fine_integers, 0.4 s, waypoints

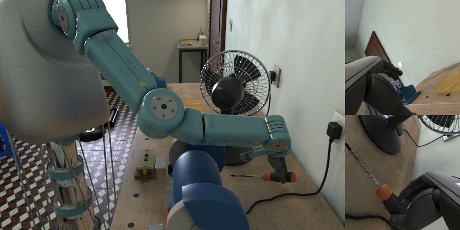R 396 -620 71, 18 -29 -94, 85 53 0, 25, tips 15 27 124, 21 67 125, 5 67 125. L 365 306 133, 71 -22 -67, -70 -10 -71, 96, tips 15 12 123, 21 -106 124, 4 -106 125. Base. Camera -306 -898 577, 63 67 -41, 72 -69 -2
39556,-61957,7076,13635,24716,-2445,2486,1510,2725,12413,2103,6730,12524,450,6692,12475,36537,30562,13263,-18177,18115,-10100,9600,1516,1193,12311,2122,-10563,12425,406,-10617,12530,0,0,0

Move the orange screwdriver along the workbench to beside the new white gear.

40208,-62020,11002,14110,24257,-2506,1027,1714,4700,11825,2039,5346,12125,469,6123,12321,36528,30572,13261,-18179,18115,-10099,9600,1513,1192,12311,2123,-10561,12426,406,-10614,12531,-3,7,-1
